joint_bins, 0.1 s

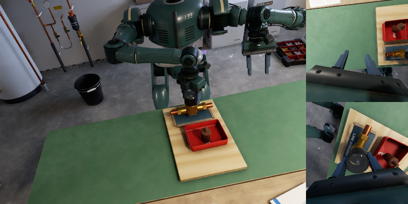R joints 97 8 -94 88 -83 87 123, 431 41 123, -1 1 -100, 69 72 0, 58. L joints 86 68 -62 123 -96 103 43, 419 304 226, 33 6 -94, -12 -99 -11, 50. Torso joints 332. Base. Camera 1154 -6 777, -73 -12 -67, -4 99 -14

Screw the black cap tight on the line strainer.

129 127 127 127 128 129 134 104 128 128 128 128 128 128 128 117 128 128 128 128
